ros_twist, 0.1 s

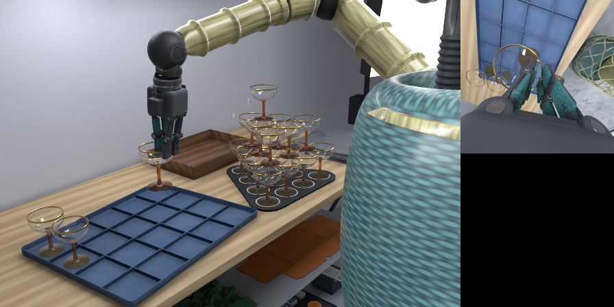R 630 123 272, 11 1 -99, -98 -15 -11, 12. Camera -215 770 631, 66 -67 -34, -72 -69 -3

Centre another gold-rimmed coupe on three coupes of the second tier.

twist: {linear: {x: 0.000, y: -0.230, z: 0.098}, angular: {x: 0.00, y: 0.00, z: 0.00}}
gripper: {position: 0.000}
